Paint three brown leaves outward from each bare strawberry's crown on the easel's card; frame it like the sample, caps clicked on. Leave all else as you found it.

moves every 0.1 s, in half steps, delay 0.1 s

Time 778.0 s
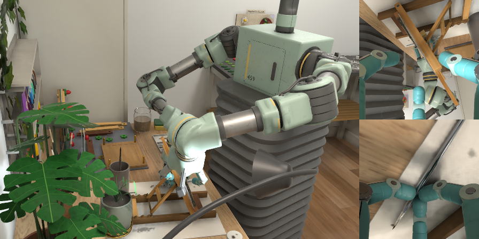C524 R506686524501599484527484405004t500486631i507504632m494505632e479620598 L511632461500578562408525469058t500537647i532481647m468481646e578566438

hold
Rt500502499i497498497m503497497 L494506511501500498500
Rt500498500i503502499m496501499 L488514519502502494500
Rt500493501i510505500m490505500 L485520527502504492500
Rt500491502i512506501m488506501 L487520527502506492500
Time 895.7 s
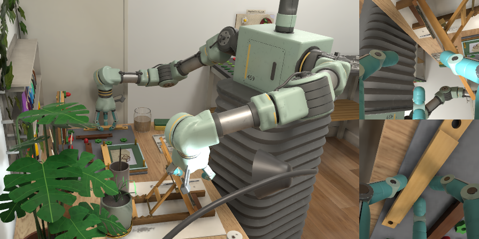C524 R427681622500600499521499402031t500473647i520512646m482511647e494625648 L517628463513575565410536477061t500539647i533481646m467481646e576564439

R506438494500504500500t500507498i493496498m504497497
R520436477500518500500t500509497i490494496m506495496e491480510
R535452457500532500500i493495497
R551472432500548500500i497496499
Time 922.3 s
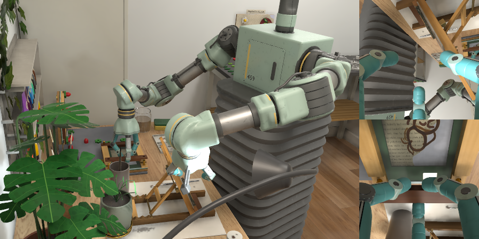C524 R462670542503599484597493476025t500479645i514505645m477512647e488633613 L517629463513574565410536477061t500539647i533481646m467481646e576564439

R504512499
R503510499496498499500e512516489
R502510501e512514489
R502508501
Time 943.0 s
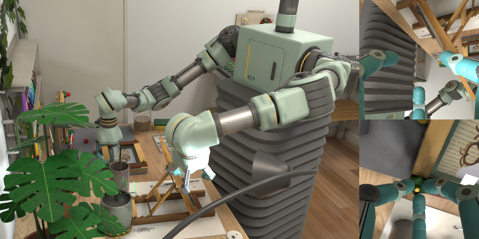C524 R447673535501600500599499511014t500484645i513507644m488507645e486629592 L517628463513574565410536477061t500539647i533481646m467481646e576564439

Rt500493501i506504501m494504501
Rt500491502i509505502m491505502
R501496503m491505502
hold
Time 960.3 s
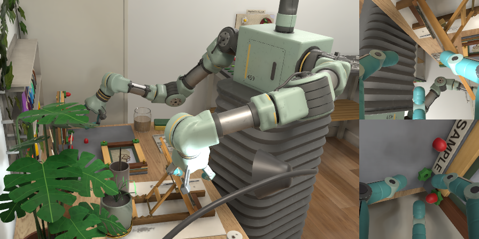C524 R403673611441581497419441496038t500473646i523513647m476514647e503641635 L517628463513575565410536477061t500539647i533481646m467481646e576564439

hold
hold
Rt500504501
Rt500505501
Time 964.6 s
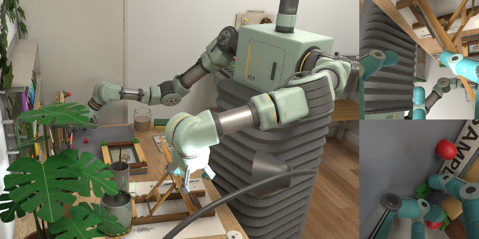C524 R394683611441580497420441497032t500523616i521510647m476511648e498639630 L517628463513575565410536477061t500539647i533481646m467481646e576564439

hold
hold
R501494496
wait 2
R501492498i496499500m506499499
Ri496500500m505501500
Rt500500499
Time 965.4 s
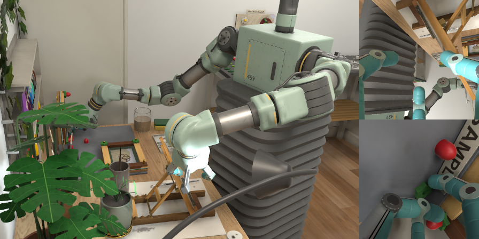C524 R394683611441581497420441497032t500523616i520510647m477510648e498639630 L517628463513575565410536477061t500539647i533481646m467481646e576564439

hold
Ri498501500
hold
Rt500500501i497500500
hold
Ri497500500
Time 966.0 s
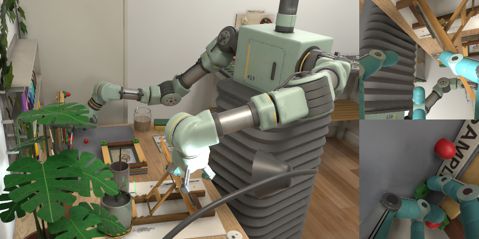C524 R394683611441581497419441497030t500523615i517510648m477509648e498639630 L517628463513575565410536477061t500539647i533481646m467481646e576564439

Rt500500499
hold
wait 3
R501492496
hold
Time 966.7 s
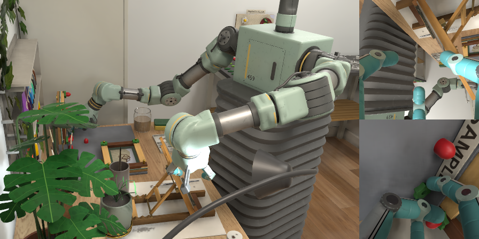C524 R394682611441581497419441497029t500523615i517510648m477509648e498639630 L517628463513575565410536477061t500539647i533481646m467481646e576564439

hold
hold
Ri495496498m501504499
Ri494495497
Rt500500501i494495497
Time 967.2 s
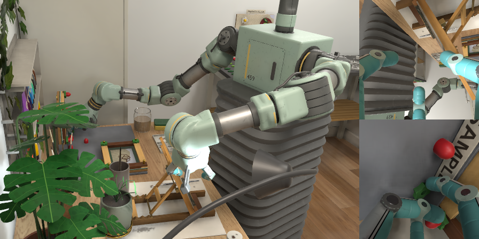C524 R394682610441581497419441497029t500523615i515509648m476509648e498639630 L517628463513575565410536477061t500539647i533481646m467481646e576564439

Ri494496497
hold
Rt500500499i496500498
hold
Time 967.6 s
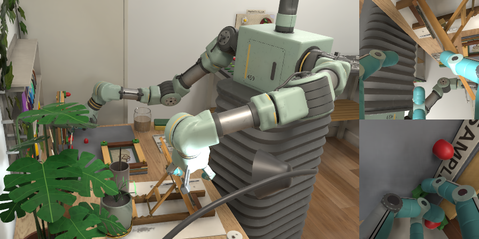C524 R394682610441581497419441497027t500523616i512505646m474510648e498639630 L517628463513575565410536477061t500539647i533481646m467481646e576564439

hold
hold
R511494499
R520494498
R530494499
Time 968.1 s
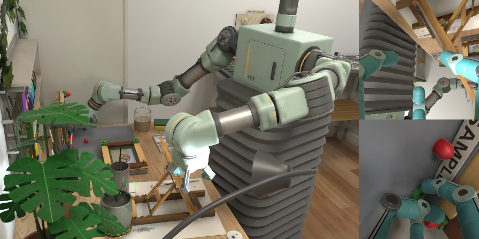C524 R394682610441581497419441497027t500523615i511506645m474510648e498639630 L517628463513575565410536477061t500539647i533481646m467481646e576564439

R534494498i505503503
R538496500t500500499m501501499
R539496498t500499500i504502502
R539498498t500500501i501500500
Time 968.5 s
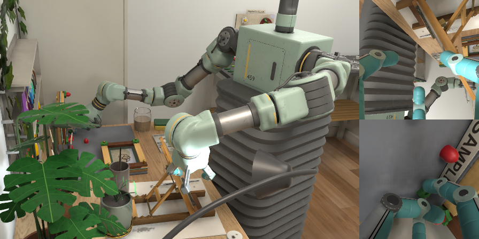C524 R399682610441580497420441496027t500523614i513508647m477513647e502641632 L517628463513574565410536477061t500539647i533481646m467481646e576564439

R538498500t500500502i499499499
R536498499
R538496500
R537496497t500500499
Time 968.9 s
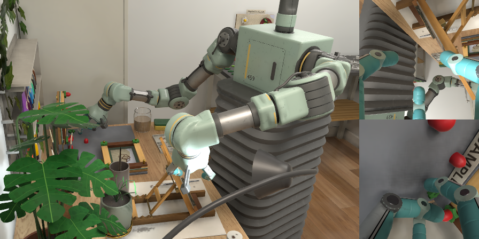C524 R406682610441581497420441496028t500523616i514508647m477514647e507644634 L517628463513574565410536477061t500539647i533481646m467481646e576564439

R539496498t500500498
R537496497t500500499
R534496498
R525498500t500500502
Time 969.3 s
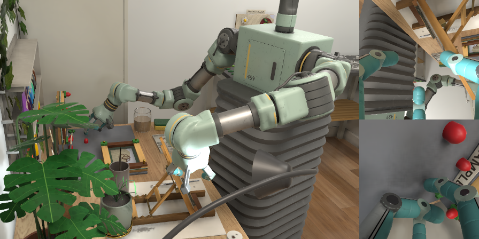C524 R412682610441581497420441496028t500523614i514508647m477514647e512647636 L517628463513574565410536477061t500539647i533481646m467481646e576564439

hold
hold
Rt500500498
Rt500500498
Rt500500499i503502500m497501500
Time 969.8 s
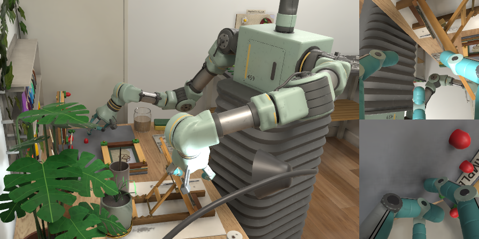C524 R415682609441581497419441496028t500523615i514508647m477514647e514648637 L517628463513574565410536477061t500539647i533481646m467481646e576564439

Rt500500501
Rt500500502
Ri503502500m499501500
Ri503502500
Rt500500499
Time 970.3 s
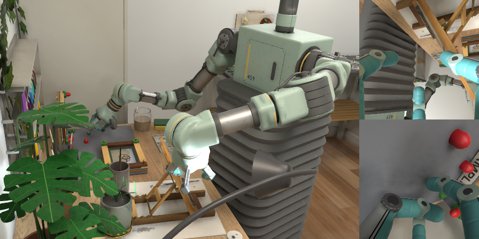C524 R415682609441581497419441496032t500523616i517510647m474515647e514648637 L517628463513574565410536477061t500539647i533481646m467481646e576564439

Ri503502500
Rt500500499i503502500
Ri503502500
Rt500500501i504502500
Ri504502500
Ri504502500
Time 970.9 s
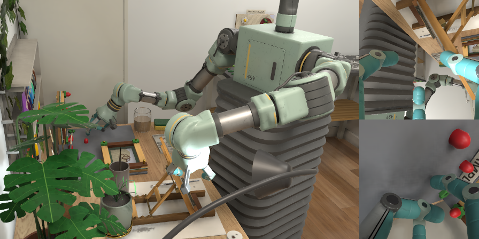C524 R415682609441581497419441496036t500523616i522513647m474515647e514648637 L517628463513575565410536477061t500539647i533481646m467481646e576564439

Rt500500499
hold
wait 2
R502494501t500500501
R503480499
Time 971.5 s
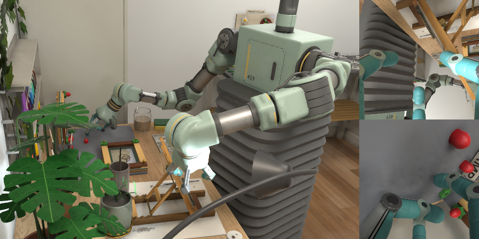C524 R415682610441581497419441496039t500523615i526515647m474515647e514648637 L517628463513574565410536477061t500539647i533481646m467481646e576564439

R503462499
R502450501t500500499
R502448501
R502464501
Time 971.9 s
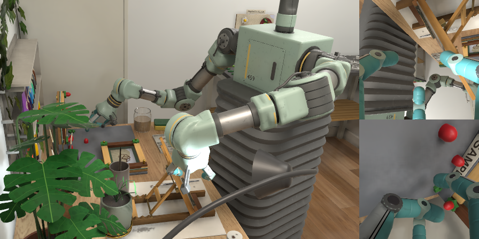C524 R415676609441581497419441496039t500523615i526515647m474515647e513647637 L517628463513574565410536477061t500539647i533481646m467481646e576564439

hold
Rt500500501
hold
hold
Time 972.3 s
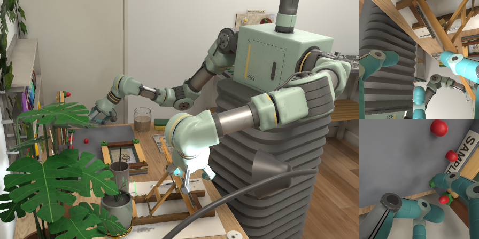C524 R415673609441581497419441496039t500523616i526515647m474515647e512646637 L517628463513574565410536477061t500539647i533481646m467481646e576564439

R482500505t500500499
R462506509499498502500
R444510511
R444512511499496502500
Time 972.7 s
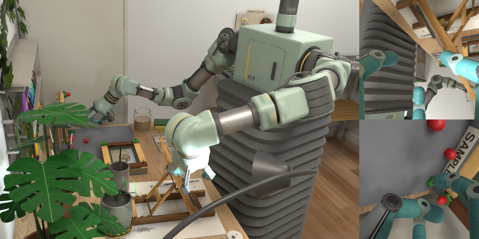C524 R411674610441580497420441496039t500523615i526515647m474515647e510645637 L517628463513575565410536477061t500539647i533481646m467481646e576564439

R444510511t500500502
R448510511501498503500
R460510508501498503500t500500501
R474514502t500500499
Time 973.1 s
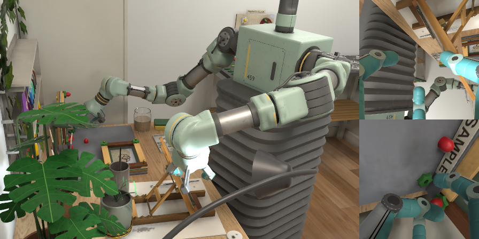C524 R400677612440580496420440495039t500523617i526515647m474515647e503641635 L517628463513575565410536477061t500539647i533481646m467481646e576564439

R484514499
R488514498t500500499
R490514499
R492514498t500499501
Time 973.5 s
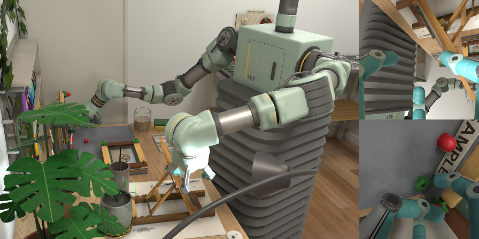C524 R397680612440580496420440494039t500524615i526515647m474515647e500640634 L517628463513575565410536477061t500539647i533481646m467481646e576564439

R494512498
R496510499
Rt500500498
hold
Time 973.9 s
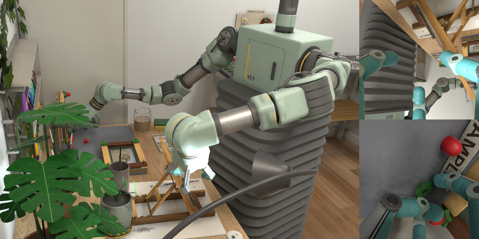C524 R395683612440580496420440494039t500523616i526515647m474515647e499639632 L517628463513575565410536477061t500539647i533481646m467481646e576564439

hold
Rt500500501
Rt500500502
Ri497498501m503498501
hold
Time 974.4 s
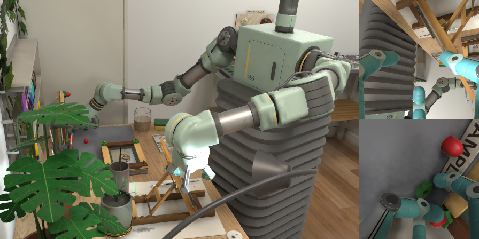C524 R395683612440580496421440494039t500523616i526515647m474515647e499639632 L517628463513575565410536477061t500539647i533481646m467481646e576564439

Rt500500498
Ri497498501m503498501
Rt500500499i497498501m503498501
Ri497498501m503498501
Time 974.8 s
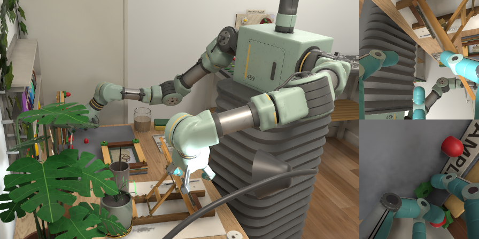C524 R395683612440580496421440494034t500523614i522513648m478513648e499639632 L517628463513575565410536477061t500539647i533481646m467481646e576564439

Rt500500502i497498500m504498500
Ri497498501m504498500
Ri496499500m504498500
Rt500500498i496499500m504497499
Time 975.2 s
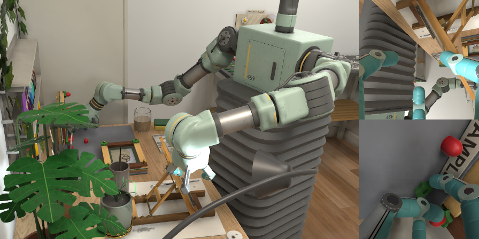C524 R395683612440580496421439494030t500523616i521511650m480511649e499639632 L517628463513575565410536477061t500539647i533481646m467481646e576564439

Ri495498499m505497499
Rt500500499
hold
Rt500500502
hold
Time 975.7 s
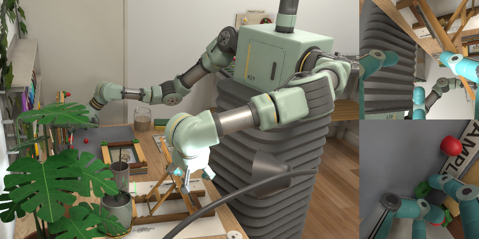C524 R395683612440580496421439494030t500523615i520511650m480511650e499639632 L517628463513574565410536477061t500539647i533481646m467481646e576564439

R508498501m505498499
R515496499t500500499
R525496500
R534496498
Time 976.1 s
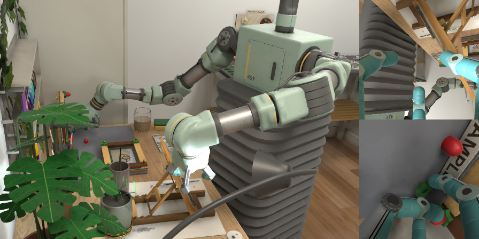C524 R396683612440580496421439494030t500523616i520511650m481511650e500640633 L517629463513574565410536477061t500539647i533481646m467481646e576564439

R540496500
R540496498
R540496498
R539496498
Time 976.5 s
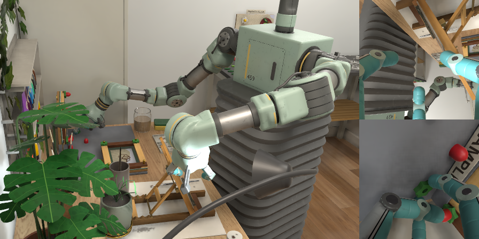C524 R402682612440580496421440494029t500523615i520511650m481511650e505642635 L517628463513575565410536477061t500539647i533481646m467481646e576564439

R539498498
R539498498
R538498500
R538498500
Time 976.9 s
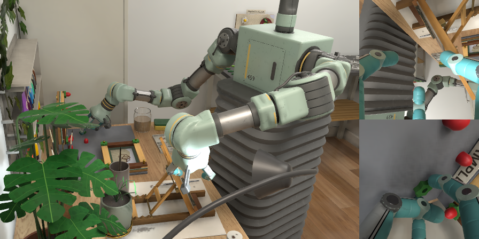C524 R408682612440580496421439494029t500523615i520511650m481510650e510645637 L517628463513574565410536477061t500539647i533481646m467481646e576564439

R534498500
R528500498
hold
hold
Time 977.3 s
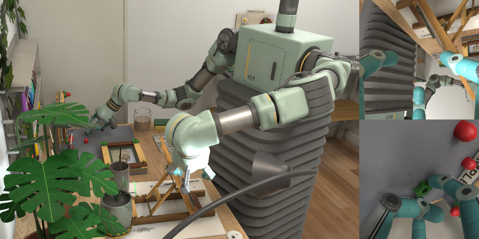C524 R414682612440580496421439494029t500523615i520511650m481511650e514647639 L517628463513574565410536477061t500539647i533481646m467481646e576564439

hold
hold
Ri504502500m497502500
Rt500500502
R502498501t500500501
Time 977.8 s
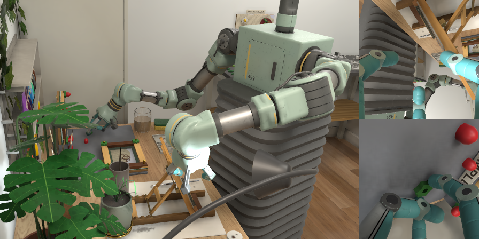C524 R415683611440580496421439494030t500523615i521511650m480511650e515647639 L517628463513574565410536477061t500539647i533481646m467481646e576564439

Ri503502500m496501500
Rt500500498i501501500m495501500
Ri499500500m495501500
Rm498501500
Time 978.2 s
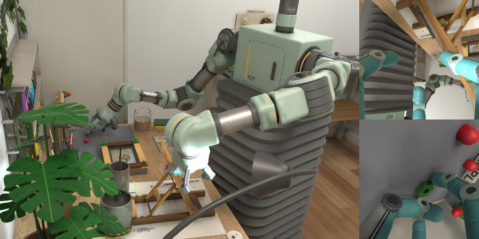C524 R415683611440580496420440494036t500523616i525514650m477513650e515647639 L517629463513574565410536477061t500539647i533481646m467481646e576564439

Rt500500501i501501499m499501499
Rt500500502i503502499m498502499
hold
Ri503502499m497502499
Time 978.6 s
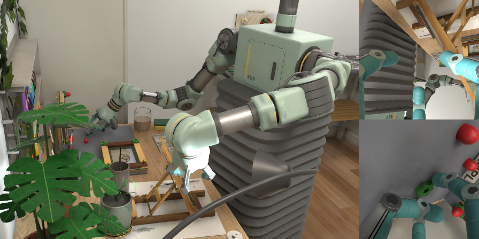C524 R415683611440580496420440494038t500523616i525514649m474514649e515647639 L517628463513575565410536477061t500539647i533481646m467481646e576564439

Rt500500498
Rm499501499
Rt500500499i500500499m501500499
hold
R502494501t500500502i499500499m502499499
R502480501i499500499
R502464501
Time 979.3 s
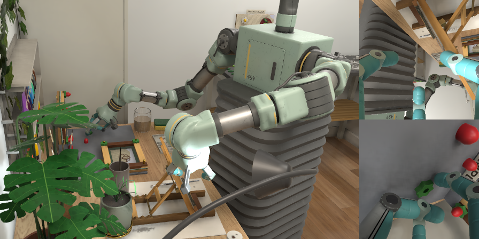C524 R414683611440580496421440494041t500523615i527515648m473515648e515647639 L517628463513575565410536477061t500539647i533481646m467481646e576564439

R502452501t500500498
R503452499
R503464499t500500499
R503480499
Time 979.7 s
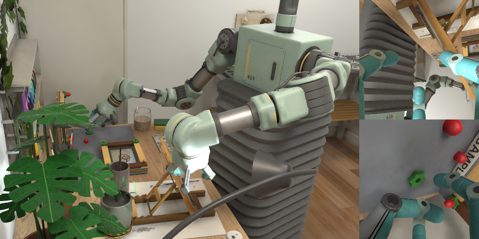C524 R414676612440580496421440494039t500523615i526515647m474515647e514646640 L517628463513575565410536477061t500539647i533481646m467481646e576564439

Rt500500502
hold
hold
R512482502t500485515i494496500m507496500
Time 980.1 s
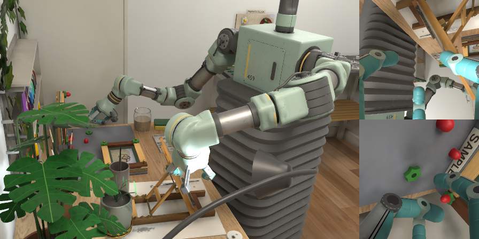C524 R414674611440580496421440494039t500523616i526515647m474515647e513646640 L517628463513574565410536477061t500539647i533481646m467481646e576564439

R520470502501498498500t500459529i496497500m504498500
R516466501506484487500t500460526
R502474501512470476500t500468515
R487480500517456466500t500485504
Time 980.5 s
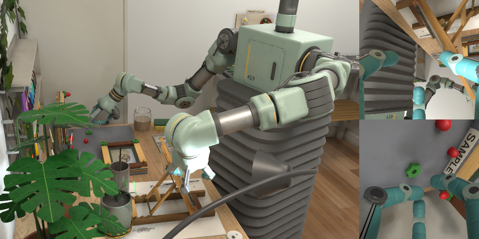C524 R417671612441581495420441492024t500490642i522513647m478513647e513645641 L517628463513574565410536477061t500539647i533481646m467481646e576564439

R484484499519452462500
R484484499519450460500
R484484499519450462500
R484482499519450462500
